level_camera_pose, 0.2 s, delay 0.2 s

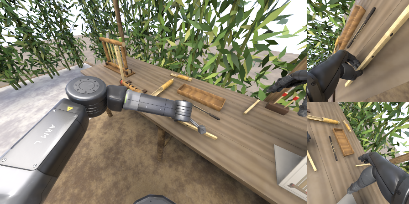R 445 235 261, 0 100 0, 6 0 100, 96, tips 15 -12 123, 21 106 124, 4 106 125, -13 107 122, -28 104 102. L 126 466 366, -27 94 22, -64 0 -76, 7, tips 16 -37 125, 21 -60 126, 4 -58 126, -12 -52 121, -28 -54 110. Base. Camera 489, -1 68 74, 100 1 0
R611559315500600500506500600096t500500500i500500500m500500500r500500500l500500500 L532617342473594522436500424007t500500500i500500500m500500500r500500500l500500500 B500500500

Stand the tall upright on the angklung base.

L532603342474594522436500424000t500488496i500506498m501506498r500501500
